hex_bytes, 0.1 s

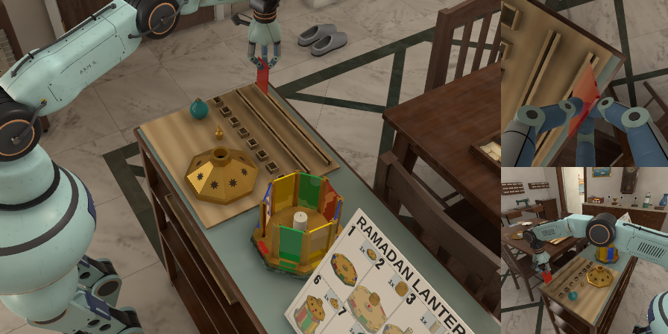R 31 938 1249, 0 100 -1, 87 1 50, 1, tips 0 -10 147, 6 5 146, -6 5 146. Base. Camera 1052, -1 74 67, 100 1 0

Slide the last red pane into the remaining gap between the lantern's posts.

8007FE79D800800800FFF800800800800800800800800800800800800
